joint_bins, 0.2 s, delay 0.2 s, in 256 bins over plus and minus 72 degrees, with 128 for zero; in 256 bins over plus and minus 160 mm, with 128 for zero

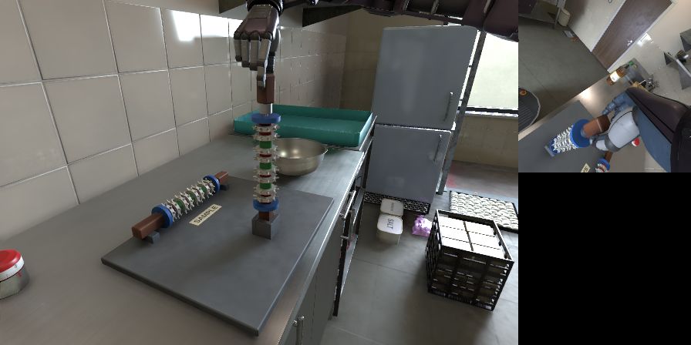R joints 106 41 -97 91 131 -69 -52, 476 -67 322, -1 0 -100, -14 99 0, 23, tips 12 14 104, 12 64 106, 6 36 62, -8 34 55, -18 34 49. Torso joints 812. Base. Camera 284 401 372, 37 -84 -40, -92 -40 -1

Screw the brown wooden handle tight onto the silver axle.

129 130 127 131 125 132 135 49 128 132 128 128 123 128 128 128 128 128 128 128 129 127 129 128 128 128 128
